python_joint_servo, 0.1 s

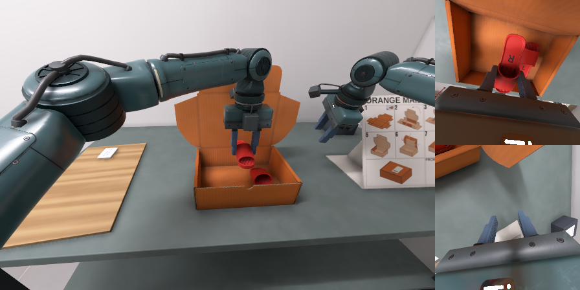R joints 113 51 -98 80 92 -80 -55, 594 -322 139, 41 2 -91, 91 -9 41, 45. L joints 113 -4 -98 57 114 -95 65, 499 -62 130, 1 1 -100, 8 -100 0, 42. Torso joints 247. Base. Head 1 30. Camera 120 2 361, 87 2 -50, 2 -100 0
right.servo_j([1.969, 0.885, -1.709, 1.405, 1.601, -1.404, -0.964])
right.gripper.move(0.045)
left.servo_j([1.980, -0.073, -1.704, 0.990, 1.986, -1.661, 1.135])
left.gripper.move(0.042)
torso.move(0.247)
base.move(0.000, 0.000, 0.000)
head.move(0.020, 0.519)

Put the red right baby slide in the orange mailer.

right.servo_j([1.969, 0.886, -1.708, 1.406, 1.601, -1.404, -0.963])
left.servo_j([1.914, -0.049, -1.726, 1.060, 1.940, -1.595, 1.168])
left.gripper.move(0.037)
